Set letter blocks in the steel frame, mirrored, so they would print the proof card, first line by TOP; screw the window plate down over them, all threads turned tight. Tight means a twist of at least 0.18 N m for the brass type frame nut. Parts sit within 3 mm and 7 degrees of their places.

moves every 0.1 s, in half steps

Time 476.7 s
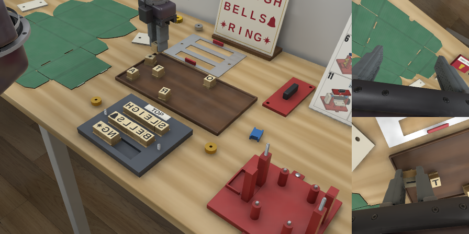C542 R486639475501600501562500422023e468529431 L373594482500600499404501529094e360485436

R480488387498588502500
R478492378498596500500
R476496378498598500500
R476498378498594502500
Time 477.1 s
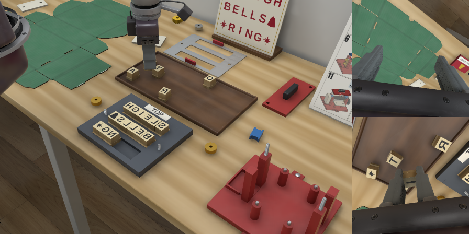C542 R482637450501600501498501400023e470515425 L373594482500600499404501529094e360485437

R478498378498584502500
R478500378498558500500
R476500378498534500500
R476500378498524502500
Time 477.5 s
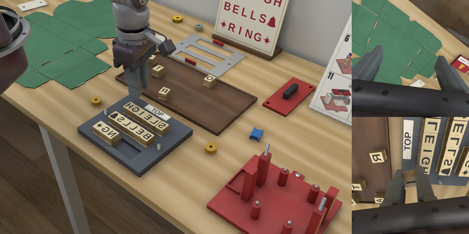C542 R477637423500600501453501411023e475511418 L373594482500600499404501529094e360485437

R478502378495522503500
R477502389490522506500
R478504403486522509500
R483508429488518508500
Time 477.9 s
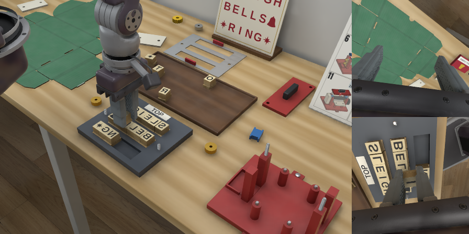C542 R472638399495600495439493421023e483513410 L373594482500600499404501529094e360485437

R489512457491512504500
R495518478493506503500
R497522493498502502500
R500516498
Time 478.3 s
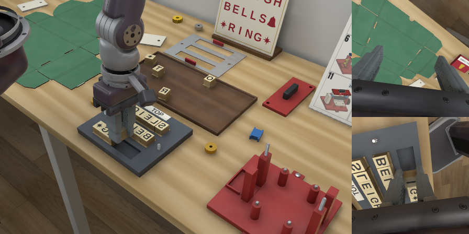C542 R471642393492599491435488425023e487518409 L373594482500600499404501529094e360485437

hold
hold
R498498500
hold
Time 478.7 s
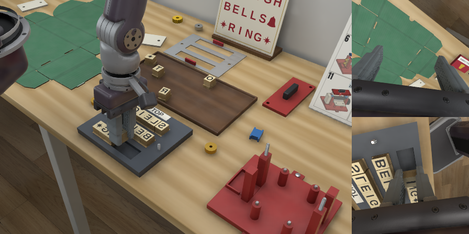C542 R471643393492599491435488425023e487519409 L373594482500600499404501529094e360485437

hold
R498506502
R495512503502500500500
R494512501
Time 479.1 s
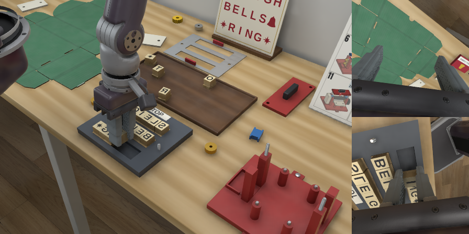C542 R471645394492599492435488425023e487520409 L373594482500600499404501529094e360485437

R496510499
R500506500
R502502502502500498500
R500502500508500493500
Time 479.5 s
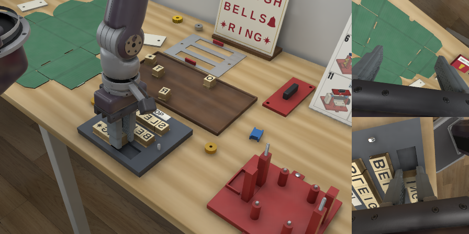C542 R471646394492599493435489425023e487522410 L373594482500600499404501529094e360485437

R497502497513500488500
R497504497512500490500
R496506499508500493500
R498506500505500495500
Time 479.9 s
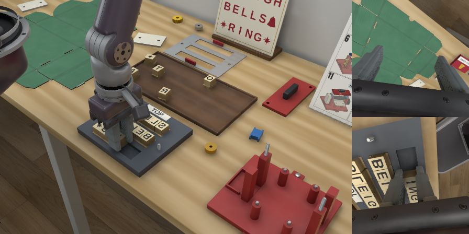C542 R470648394499600500434500425023e487525409 L373594482500600499404501529094e360485437

R498502500
R498500500500500500500
hold
hold
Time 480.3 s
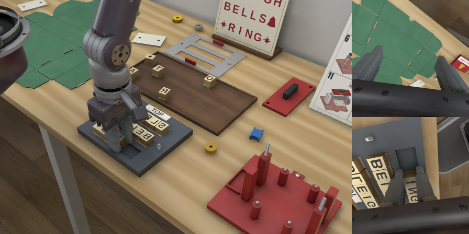C542 R470648394500600501434501425023e487526409 L373594482500600499404501529094e360485437

R498498500500500500510
R498498500500500500507
hold
hold
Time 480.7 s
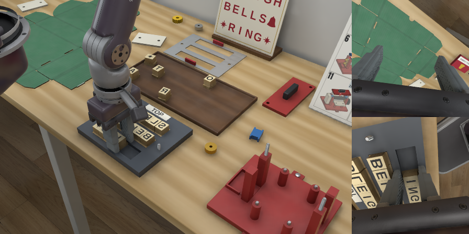C542 R470648394500600501434501425030e486526410 L373594482500600499404501529094e360485437

R498496498
R498484498
R500472500
R506468510
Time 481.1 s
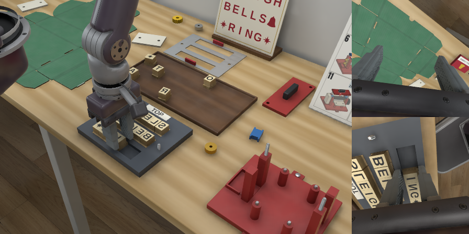C542 R470645394500600501434501425030e486522409 L373594482500600499404501529094e360485437

R513470525500498500500
R528476551498494500500
R542482577498490500500
R553490594500486500500
